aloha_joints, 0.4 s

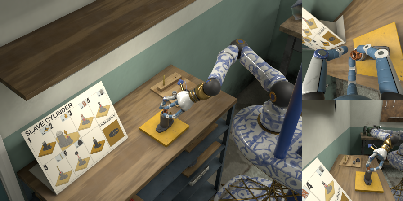R joints 25 87 93 138 43 -77 78, 438 331 126, 61 51 -61, -45 -42 -79, 25, tips 0 -21 145, 18 9 146, -18 8 145. Torso joints 539. Camera -471 1300 1381, 53 -52 -67, -70 -72 0
[0.435, 1.518, 1.621, 2.410, 0.750, -1.337, 1.364, 0.17, 0.000, -0.021, 0.145, 0.018, 0.009, 0.146, -0.018, 0.008, 0.145, 0.539]

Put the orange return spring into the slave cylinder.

[0.435, 1.517, 1.621, 2.410, 0.751, -1.337, 1.364, 0.28, 0.000, -0.027, 0.147, 0.024, 0.014, 0.147, -0.024, 0.014, 0.147, 0.539]
